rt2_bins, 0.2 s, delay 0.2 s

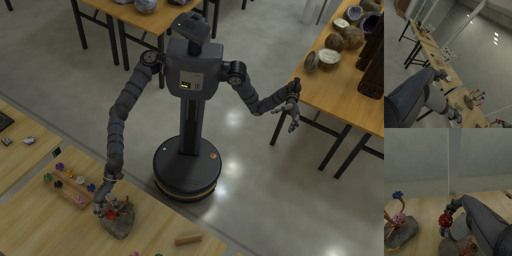R 840 -253 243, 47 38 -80, 65 -76 2, 36, tips 15 21 124, 24 71 125, 6 73 125, -10 42 56, -22 42 51. L 320 466 405, 69 -70 -18, -70 -71 4, 96, tips 15 12 123, 21 -106 124, 4 -106 125, -13 -107 122, -28 -104 102. Base. Camera 1415 115 1618, -62 -4 -78, -13 99 5

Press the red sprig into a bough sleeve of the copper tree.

0 128 128 121 128 128 128 203 128 128 128 128 128 128 128 128 128 128 128 128 128 128 128 128 128 128 128 128 128 0 128 128 128 128 128 128 128 128 128 128 128 128 128 128 128 128 128 128
